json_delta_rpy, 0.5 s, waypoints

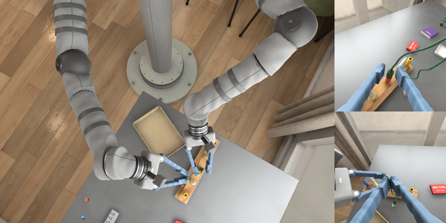R 745 71 1029, 21 76 -62, 96 -26 0, 1. L 730 142 924, 78 9 -62, 11 -99 0, 25. Camera 695 30 1826, -20 0 -98, 5 100 -1

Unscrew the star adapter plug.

{"right": {"position": {"x": 0.0, "y": 0.0, "z": -0.1}, "grip": 0.00}, "left": {"position": {"x": -1.7, "y": 0.1, "z": -1.6}, "rotation": {"roll": -0.3, "pitch": 0.0, "yaw": -45.6}}}
